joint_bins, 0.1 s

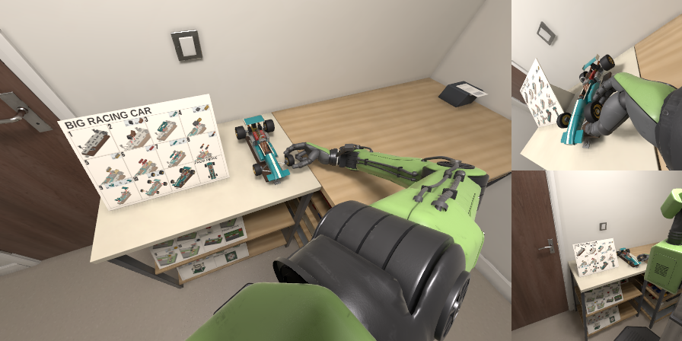R joints -31 69 73 52 139, 397 -440 57, 29 92 -25, 95 -32 -6, 52, tips 15 13 124, 24 80 125, 6 80 125, -10 40 66. Torso joints 643. Base. Head -38 52. Camera 109 -47 592, 49 -38 -79, -61 -79 0

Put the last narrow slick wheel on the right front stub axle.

128 128 128 128 128 139 128 128 128 128 128 128 128 128 128 128 128 128 131 128 128 128 128 128
